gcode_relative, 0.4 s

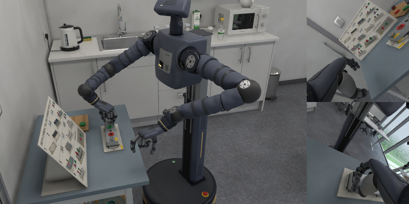R 447 -84 64, 0 0 -100, -85 53 0, 26, tips 15 26 124, 23 68 126, 6 68 125, -10 41 65, -21 40 59. L 439 329 122, 34 10 -94, -89 36 -29, 66, tips 15 -6 125, 24 -87 125, 7 -87 125, -10 -40 66, -21 -39 59. Base. Camera 873 1213 897, -43 -77 -48, -87 50 -2

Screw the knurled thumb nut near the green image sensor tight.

T1 G91 G1 X-0.3 Y0.3 Z0.1 A0.1 B0.0 C-0.4 S16.8
T1 M100 (thumb) -0.2 3.4 0.0
T1 M100 (index) 0.1 -6.9 0.0
T1 M100 (middle) 1.0 -3.9 0.0
T1 M100 (little) 0.2 -1.1 1.4
T2 G91 G1 X0.0 Y0.0 Z0.0 A0.0 B0.0 C0.0 S65.8
